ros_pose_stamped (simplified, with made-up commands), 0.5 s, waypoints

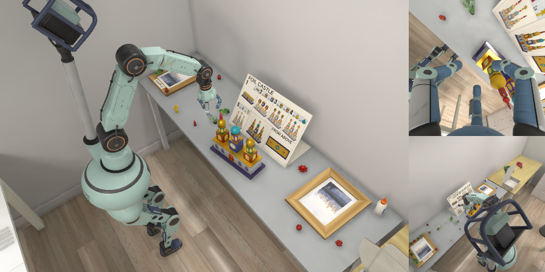R 462 -56 248, 3 -3 -100, 31 -95 4, 62, tips 0 -39 146, 34 20 146, -34 20 146. Base. Camera -157 -1135 1474, 30 58 -75, 82 -56 -10
pose: {position: {x: 0.4622, y: -0.0564, z: 0.2476}, orientation: {x: 0.987, y: 0.159, z: 0.013, w: 0.019}}
gripper: {position: 0.0622}
thumb: {thumb_x: 0.0000, thumb_y: -0.0391, thumb_z: 0.1464}
index: {index_x: 0.0338, index_y: 0.0196, index_z: 0.1464}
middle: {middle_x: -0.0337, middle_y: 0.0198, middle_z: 0.1463}
base: {forward: 0.0000, left: 0.0000, turn_left: 0.000}

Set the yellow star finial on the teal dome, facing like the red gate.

pose: {position: {x: 0.4409, y: 0.1156, z: 0.1564}, orientation: {x: 0.951, y: 0.310, z: 0.005, w: 0.008}}
gripper: {position: 0.0627}
thumb: {thumb_x: 0.0000, thumb_y: -0.0397, thumb_z: 0.1461}
index: {index_x: 0.0343, index_y: 0.0198, index_z: 0.1463}
middle: {middle_x: -0.0344, middle_y: 0.0200, middle_z: 0.1460}
